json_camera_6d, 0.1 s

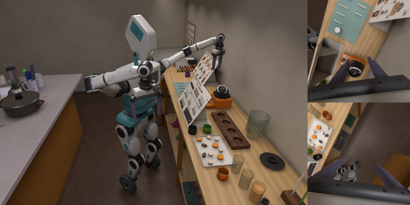R -33 70 996, 2 86 51, -89 24 -37, 128. L 559 -313 1707, 2 86 52, 81 -32 49, 70. Base. Camera 932, -2 -86 -51
{"right": {"position": [-0.033, 0.070, 0.996], "rotation": [0.447, 0.451, -0.773, -0.894, 0.243, -0.375], "gripper": 0.128}, "left": {"position": [0.559, -0.313, 1.707], "rotation": [-0.589, -0.404, 0.700, 0.808, -0.320, 0.494], "gripper": 0.070}, "base": [0.000, 0.000, 0.000]}

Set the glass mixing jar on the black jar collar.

{"right": {"position": [-0.034, 0.070, 0.996], "rotation": [0.447, 0.450, -0.773, -0.894, 0.244, -0.375], "gripper": 0.128}, "left": {"position": [0.559, -0.313, 1.707], "rotation": [-0.585, -0.405, 0.703, 0.811, -0.319, 0.491], "gripper": 0.070}, "base": [-0.040, 0.002, -0.113]}
